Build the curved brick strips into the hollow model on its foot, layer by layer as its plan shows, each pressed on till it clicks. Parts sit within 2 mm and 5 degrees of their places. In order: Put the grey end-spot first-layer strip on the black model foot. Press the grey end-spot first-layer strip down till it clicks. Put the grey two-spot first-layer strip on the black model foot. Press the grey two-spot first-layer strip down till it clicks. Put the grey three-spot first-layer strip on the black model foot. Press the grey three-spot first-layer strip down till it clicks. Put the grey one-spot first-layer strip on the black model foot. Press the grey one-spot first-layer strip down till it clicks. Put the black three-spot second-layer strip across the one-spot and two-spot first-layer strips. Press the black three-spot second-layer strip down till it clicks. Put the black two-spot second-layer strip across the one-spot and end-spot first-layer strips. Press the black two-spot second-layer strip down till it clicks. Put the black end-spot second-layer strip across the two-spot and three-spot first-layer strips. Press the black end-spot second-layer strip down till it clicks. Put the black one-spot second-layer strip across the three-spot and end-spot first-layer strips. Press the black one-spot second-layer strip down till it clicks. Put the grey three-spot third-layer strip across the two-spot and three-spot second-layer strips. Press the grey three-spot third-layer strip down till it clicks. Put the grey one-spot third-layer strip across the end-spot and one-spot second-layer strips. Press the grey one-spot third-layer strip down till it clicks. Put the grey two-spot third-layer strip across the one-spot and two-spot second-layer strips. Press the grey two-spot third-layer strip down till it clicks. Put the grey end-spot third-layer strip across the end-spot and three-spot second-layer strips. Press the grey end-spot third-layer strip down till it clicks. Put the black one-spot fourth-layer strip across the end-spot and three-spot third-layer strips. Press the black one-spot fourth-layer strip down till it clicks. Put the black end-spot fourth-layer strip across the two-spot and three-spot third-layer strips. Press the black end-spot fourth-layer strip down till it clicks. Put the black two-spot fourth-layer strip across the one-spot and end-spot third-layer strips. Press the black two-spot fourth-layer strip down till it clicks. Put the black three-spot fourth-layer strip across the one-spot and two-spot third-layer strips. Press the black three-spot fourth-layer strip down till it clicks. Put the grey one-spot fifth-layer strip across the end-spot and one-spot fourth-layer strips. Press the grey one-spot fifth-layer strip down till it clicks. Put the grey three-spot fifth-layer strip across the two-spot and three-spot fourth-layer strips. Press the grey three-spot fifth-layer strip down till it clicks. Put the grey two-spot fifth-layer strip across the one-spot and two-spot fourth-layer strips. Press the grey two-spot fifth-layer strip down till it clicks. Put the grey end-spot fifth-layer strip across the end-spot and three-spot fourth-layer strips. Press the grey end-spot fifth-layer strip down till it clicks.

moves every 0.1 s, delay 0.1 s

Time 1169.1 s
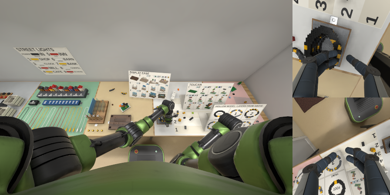C559 R622682280500600500408500538022t500480646i512518646m488519646e543656237 L542723318500600508516508402022t500521646i512482644m488483644e477645276 E500559

L499503496i500496504m500495505
L499501496i500496504
Li500496503m500495504
L499507498498501499500i500496502
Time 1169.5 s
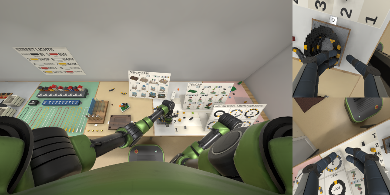C559 R622682280500600500408500538022t500480646i512518646m488519646e542656236 L541722317500600507516507402023t500521646i512481646m488481646e476645275 E500559

L499512498i500497502
L499516499m500496502
L499518498
L499519498i500496502m500495503
